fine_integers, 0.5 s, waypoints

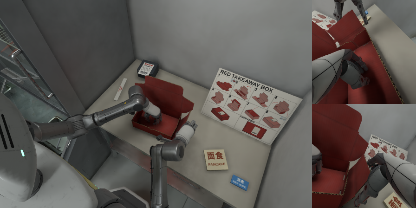R 585 -159 903, 37 18 -91, 92 -19 34, 103, tips 9 -10 133, 24 106 137, 6 112 135, -11 113 131. L 590 44 821, -4 12 -99, -31 94 13, 22, tips 16 -32 134, 25 -70 136, 6 -70 135, -12 -70 132. Base. Camera 119 -300 1827, 48 32 -82, 53 -85 -2
58490,-15895,90319,22603,19271,6213,10289,876,-1007,13288,2381,10570,13659,648,11233,13513,-1125,11348,13091,59049,4387,82125,4856,-30804,-1998,2152,1553,-3208,13403,2488,-6976,13567,634,-6984,13539,-1169,-6975,13152,0,0,0

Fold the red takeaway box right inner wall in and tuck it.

57858,-15815,89798,21678,19673,7563,8944,977,-3,13389,2452,10175,13568,648,10533,13513,-1125,10548,13091,58641,4692,80664,4769,-30690,-2378,3043,1592,-3197,13409,2875,-8741,13839,636,-6942,13564,-1169,-6975,13155,-5,5,-1
